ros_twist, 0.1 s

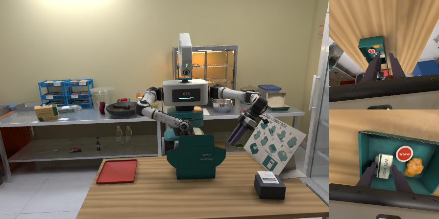R 536 -49 44, 17 0 -99, 2 100 0, 50. L 595 194 231, -2 -55 -84, 100 -3 0, 33. Base. Camera 1769 -197 768, -96 2 -27, 3 100 -3

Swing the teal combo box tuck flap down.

right_twist: {linear: {x: -0.019, y: -0.006, z: 0.158}, angular: {x: 0.00, y: 0.00, z: 0.00}}
right_gripper: {position: 0.050}
left_twist: {linear: {x: 0.000, y: 0.000, z: 0.000}, angular: {x: 0.00, y: 0.00, z: 0.00}}
left_gripper: {position: 0.033}
cmd_vel: {linear: {x: 0.000, y: 0.000}, angular: {z: 0.00}}
